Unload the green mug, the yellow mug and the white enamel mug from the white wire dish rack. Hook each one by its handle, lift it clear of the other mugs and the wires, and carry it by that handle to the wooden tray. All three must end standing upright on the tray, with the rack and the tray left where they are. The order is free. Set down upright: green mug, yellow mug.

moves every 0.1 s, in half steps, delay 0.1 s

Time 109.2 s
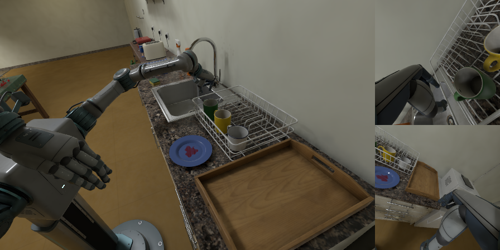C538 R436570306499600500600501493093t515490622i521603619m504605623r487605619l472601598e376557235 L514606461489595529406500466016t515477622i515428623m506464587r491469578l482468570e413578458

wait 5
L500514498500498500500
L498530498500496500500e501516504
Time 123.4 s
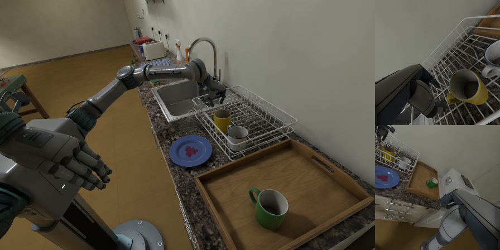C538 R436570306499600500600501493093t515490622i521603619m504605623r487605619l472601598e376557235 L525612432496599510407500462015t515476622i515428623m507464587r491469579l482468570e422573449

L500544500t500495499i501511498
L500540500t500496499i500504499
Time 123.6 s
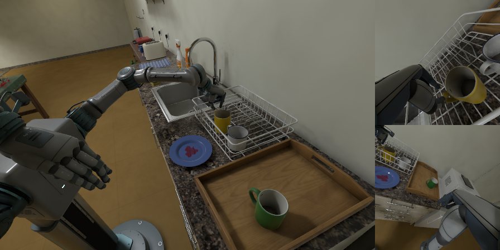C538 R436570306499600500600501493093t515490622i521603619m504605623r487605619l472601598e376557235 L525617432496599510407500462003t515467623i516435623m507464587r491469579l482468570e422575450

L500532500t500501500i500503500
L500526500t501491496i501507498m500501498r500500498l500500499
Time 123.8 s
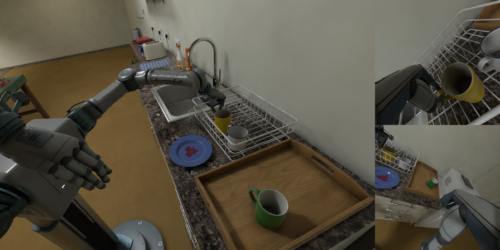C538 R436569306499600500600501493093t515490622i521603619m504605623r487605619l472601598e376557235 L525621432496599510407500462000t515466622i516439622m507464587r491469579l482468570e422577451

L500514500t503480491i503519494m500502496r500501496l501501497
Lt505470484i506529487m500502496l501501496
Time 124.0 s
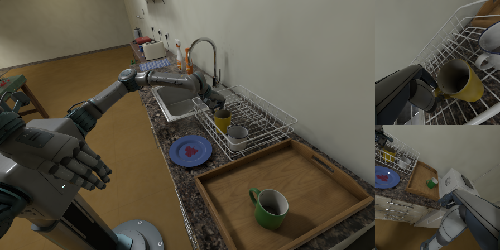C538 R436570306499600500600501493093t515490622i521603619m504605623r487605619l472601598e376557235 L525624432496599510407500462000t515464621i516441622m507464587r491469578l482468570e422578451

Lt503479489i504521491m500502496r500501496l502501496
L500498500t503479490i504520491m500502496r500501496l502500496
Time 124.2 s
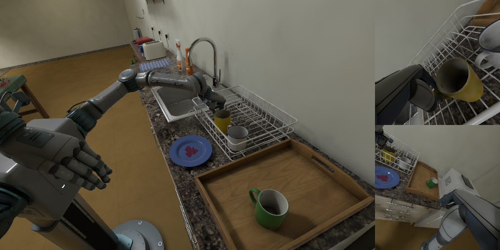C538 R436570306499600500600501493093t515490622i521603619m504605623r487605619l472601598e376557235 L525625432496599510407500462000t516458619i517447620m507464585r491469576l482469568e422578451

Lt503477489i504521490m500502496r500501496l501500496
Lt503475487i505524488m500502496r500501496l501501496
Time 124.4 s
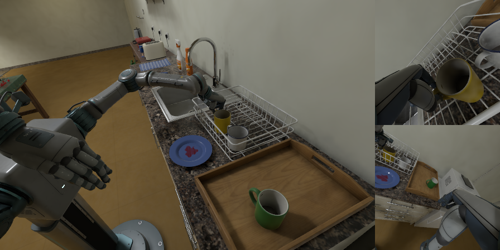C538 R436570306499600500600501493093t515490622i521603619m504605623r487605619l472601598e376557235 L525625432496599510407500462000t516458619i517448620m507465583r491470574l483469565e422578451

Lt503474487m500501496r500501496l501501496
Lt503474487m500501496r500501496
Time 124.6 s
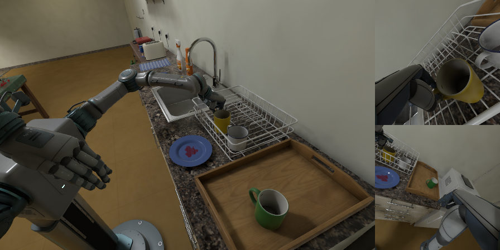C538 R436570306499600500600501493093t515490622i521603619m504605623r487605619l472601598e376557235 L525625432496599510407500462000t516457619i517448620m506465582r492471572l484469562e422578451

Lt502480492i503518492m500501496r500501496l500500498
Lt501488496i502510496m500501496r500501496l500500498
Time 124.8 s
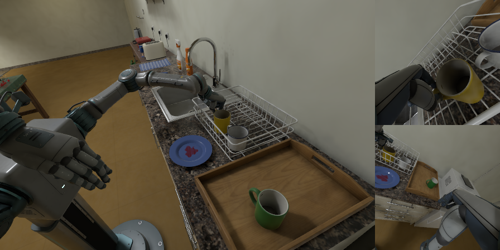C538 R436570306499600500600501493093t515490622i521603619m504605623r487605619l472601598e376557235 L525625432496599510407500462000t516457619i517448620m506465581r492471570l484470560e422578451

Li502511496m500501496r500500496
Lt501487495m501501496l500499499
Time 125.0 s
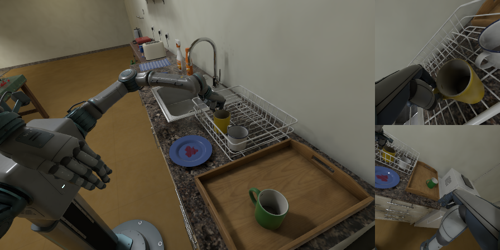C538 R436570306499600500600501493093t515490622i521603619m504605623r487605619l472601598e376557235 L525625432496599510407500462000t516457620i518447620m506466579r492472568l484470558e422578451

L500496500m501501496r500500497
L500486500m501501496r500500497l500499500
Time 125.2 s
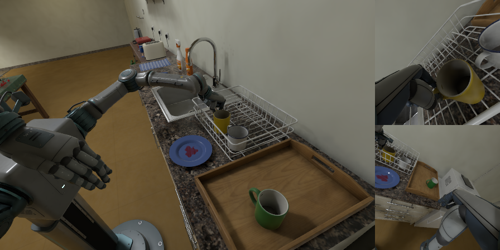C538 R436570306499600500600501493093t515490622i521603619m504605623r487605619l472601598e376557235 L525625432496599510407500462000t516457620i518446621m506466577r492472566l484470557e422578451

L500472500i501513495m500501496
L498458500498500500500m500501496r500499498
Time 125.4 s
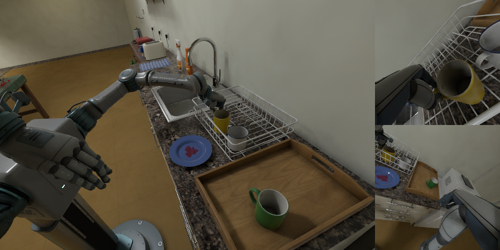C538 R436570306499600500600501493093t515490622i521603619m504605623r487605619l472601598e376557235 L525624432496599510407500462000t516457621i518446621m507466575r492472565l483469557e422577451

L498448500496500499500
L498436502489500494500
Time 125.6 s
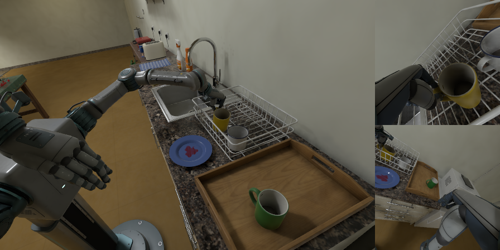C538 R436570306499600500600501493093t515490622i521603619m504605623r487605619l472601598e376557235 L525620432496599509407500462000t515457621i517446621m507467573r492472565l483469556e422576450

L497428504479500491500t503484493i503516494m500500498r500500498e486494510
L497426506473500490500t504481491i504519492e484502514
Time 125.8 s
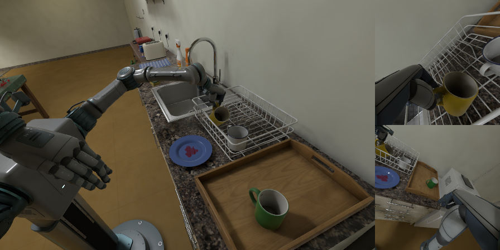C538 R436570306499600500600501493093t515490622i521603619m504605623r487605619l472601598e376557235 L525613432498600506407500462000t514457620i517446620m507467571r492471565l483469556e421574451

L497428506470502487500t504478489i504522490
L497430506468500487500t504475487i505524489
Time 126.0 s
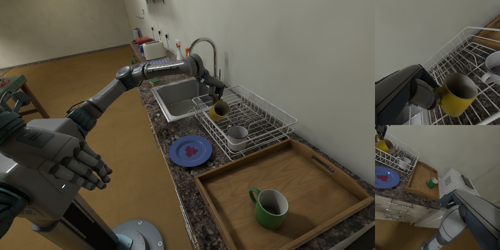C538 R436570306499600500600501493093t515490622i521603619m504605623r487605619l472601598e376557235 L524605432502600496407500462000t515457621i517447620m507467571r492472564l483469556e419575452

L497432504468500487500t505473485i505526487
L497436504468500487500t507472484i505527486
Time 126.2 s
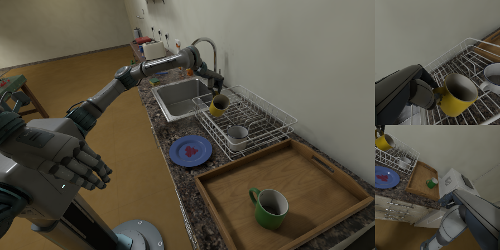C538 R436570306499600500600501493093t515490622i521603619m504605623r487605619l472601598e376557235 L524598432506598484407500463000t513456620i517447620m507467570r492472564l483469556e417574454

L497442504472500487500t509470483i506528485
L497454504479500491500
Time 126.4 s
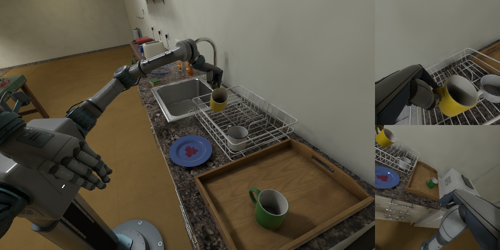C538 R436570306499600500600501493093t515490622i521603619m504605623r487605619l472601598e376557235 L524592432510596475407500463000t512456620i517448620m507467570r492472564l483469556e416574455

L497468504485500494500
L500484502
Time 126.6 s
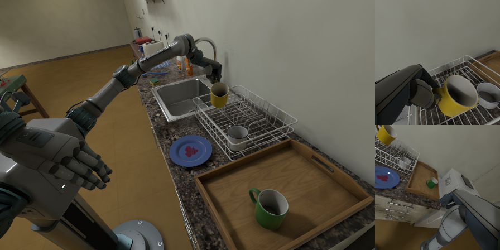C538 R436570306499600500600501493093t515490622i521603619m504605623r487605619l472601598e376557235 L524585432514592464407500463000t512456620i517448620m507467570r492472564l483469556e415574455

L500494500t510470483
hold
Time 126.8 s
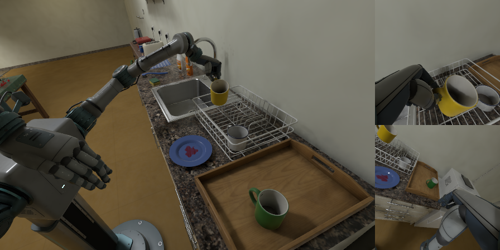C538 R436570306499600500600501493093t515490622i521603619m504605623r487605619l472601598e376557235 L524583432516591461407500463000t512456620i517448620m507467570r492472564l483469556e414574456

hold
L504500486498496498500
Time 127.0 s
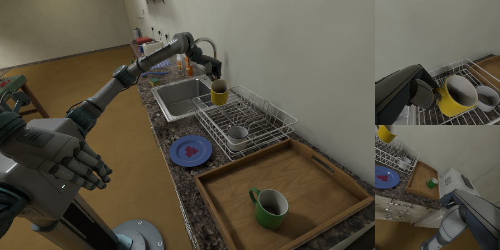C538 R436570306499600500600501493093t515490622i521603619m504605623r487605619l472601598e376557235 L524583432515591461407500463000t512456620i517448620m507467570r492472564l483469556e414574456

L509502471496492497500
L514502452492488497500
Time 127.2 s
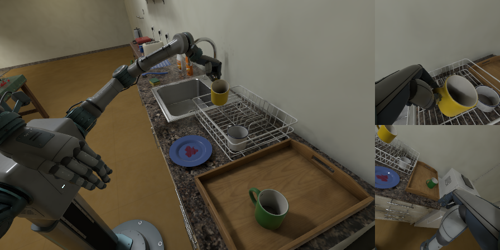C538 R436570307499600500600501493093t515490622i521603619m504605623r487605619l472601598e376557235 L525583431516591461408500462000t512456620i517448620m507467570r492472564l483469556e414574455

L518502436490482496500t511469482i506527485e516494486
L523506419490478496500e526490478
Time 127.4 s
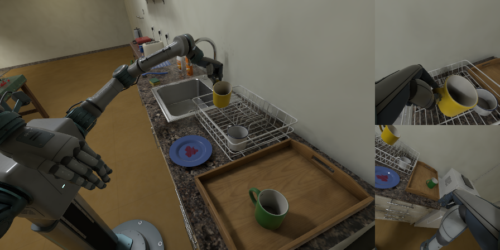C538 R436570307499600500600501493093t515490622i521603619m504605623r487605619l472601598e376557235 L526584427519589459409500458000t512456620i517448620m507467570r492472564l483469556e415573455

L529508407488476496500
L530508399489474494500
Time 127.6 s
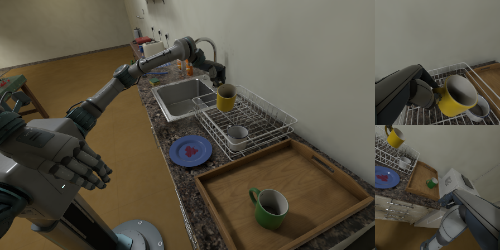C538 R436570307499600500600501493093t515490622i521603619m504605623r487605619l472601598e376557235 L529585418523588458413499450000t512455620i517447620m507467570r492472564l483469556e418572452

L530508399489472494500
L530508399487472494500e539478445
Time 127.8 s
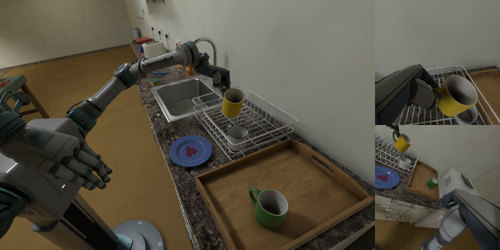C538 R436570307499600500600501493093t515490622i521603619m504605623r487605619l472601598e376557235 L532586407529586457419498442000t512455620i517447620m507467571r492472564l483469556e421569448

L530508401487472494500t512470482e542480438
L530508399487472494500e544480428
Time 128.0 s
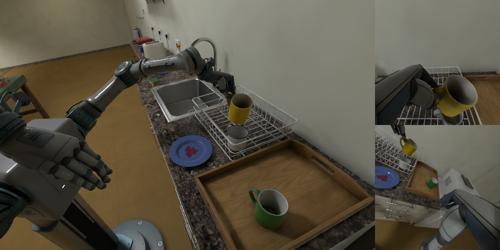C538 R436570306499600500600501493093t515490622i521603619m504605623r487605619l472601598e376557235 L535587399533584457423497436000t512455620i517447620m507467571r492472564l483469556e425566442

L530508399487472494500
L528510397487472494500
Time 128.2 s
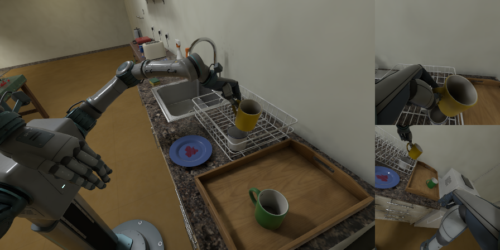C538 R436569307499600500600501493093t515490622i521603619m504605623r487605619l472601598e376557235 L539588385541581457433495426000t512455620i517447620m507467571r492472564l483469556e430564434

L528510401487474494500i506527486
L527514403487474494500e536506398
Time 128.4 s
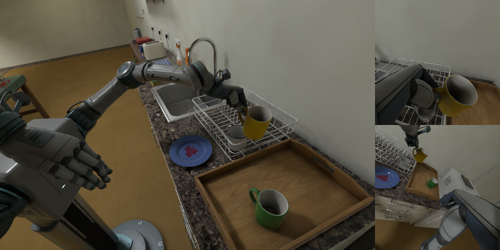C538 R436570306499600500600501493093t515490622i521603619m504605623r487605619l472601598e376557235 L543590374546578458441492420000t512455620i517447620m507467571r492472564l483469556e434562424

L526522409488474496500t513469482e530518397
L523532415488478496500e526524401
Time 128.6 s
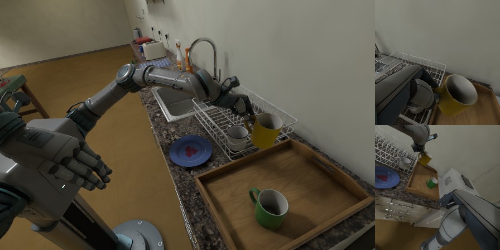C538 R436570306499600500600501493093t515490622i521603619m504605623r487605619l472601598e376557235 L546591363552575459449489415000t512455620i517447620m507467571r492472564l483469556e438563412

L522538424491480495500e519532406
L518550438493484495500i506528485e517540420
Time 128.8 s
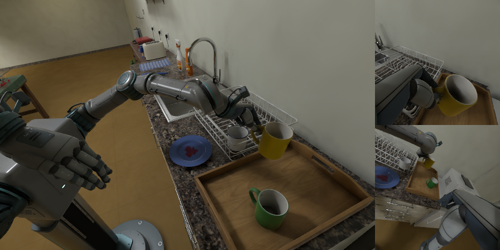C538 R436570306499600500600501493093t515490622i521603619m504605623r487605619l472601598e376557235 L549595353556573461456486411000t512455620i517447620m507467571r492472564l483469556e441565401

L512560451494488497500
L509568471
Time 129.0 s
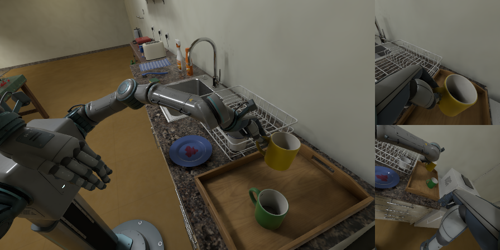C538 R436570306499600500600501493093t515490622i521603619m504605623r487605619l472601598e376557235 L551600346559571463462484409000t512455620i517447620m507467571r492472564l483469556e442570391

L506568485498498498500
L504570490t513469481
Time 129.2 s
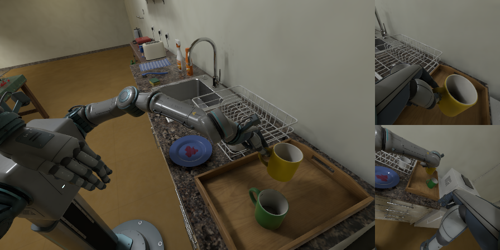C538 R436570306499600500600501493093t515490622i521603619m504605623r487605619l472601598e376557235 L552608342560571464465483408000t512455620i517447620m507467571r492472564l483469556e443574386

L501568494i506527486
L497554495
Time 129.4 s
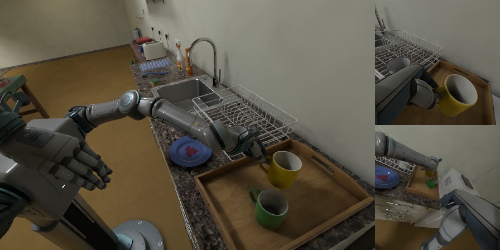C538 R436570306499600500600501493093t515490622i521603619m504605623r487605619l472601598e376557235 L553616341561570464465483408000t512455620i517447620m507467571r492472564l483469556e444577385

L494540499t514469481e507514509
L489530504
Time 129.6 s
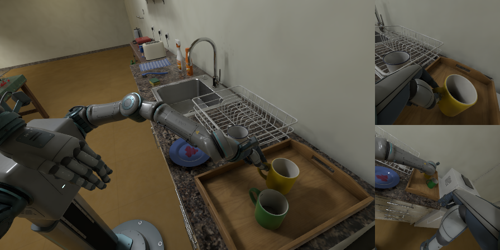C538 R436570306499600500600501493093t515490622i521603619m504605623r487605619l472601598e376557235 L553623341561570464465483408000t512455620i517447620m507467571r492472564l483469556e444579385

L487524508
L488516510
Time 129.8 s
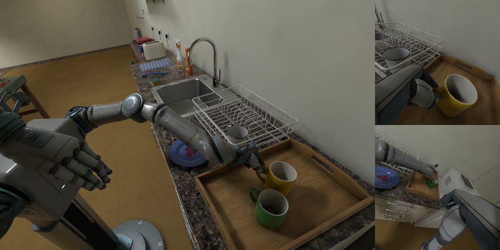C538 R436570306499600500600501493093t515490622i521603619m504605623r487605619l472601598e376557235 L551627341561571464465483408000t513455620i517447620m507467571r492472564l483469556e445580387

L489516506
L493510503
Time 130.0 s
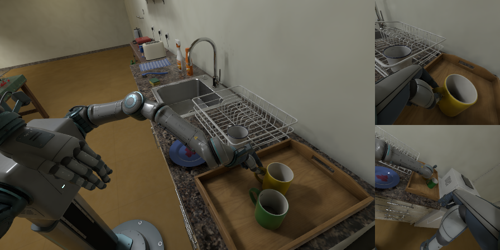C538 R436570306499600500600501493093t515490622i521603619m504605623r487605619l472601598e376557235 L550629342561570464465483408000t513455620i517447620m507467571r492472564l483469556e445579389

hold
hold
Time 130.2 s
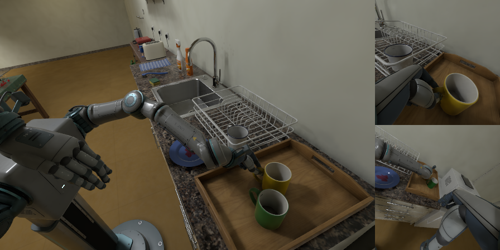C538 R436570306499600500600501493093t515490622i521603619m504605623r487605619l472601598e376557235 L549630343561570464465483408000t514455621i517447620m507467571r492472564l483469556e445579390

Lt510475487i504521491
L496504497t503491497i501507498m500500499r500500499
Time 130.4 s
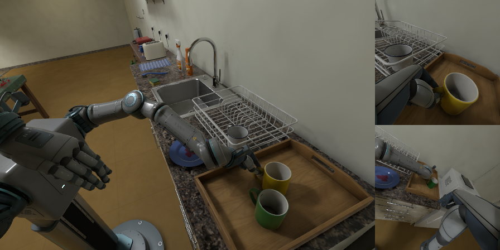C538 R436570306499600500600501493093t515490622i521603619m504605623r487605619l472602598e376557235 L549630343561570464465483408000t514455621i517447620m507467571r492472564l483469556e445579390

L489506492502504502500t500501500i500499500m499500500r500500499l499500500e487466480
L490500500502502500500t500502500i499497501m499500500r499500500l500500499e476440462
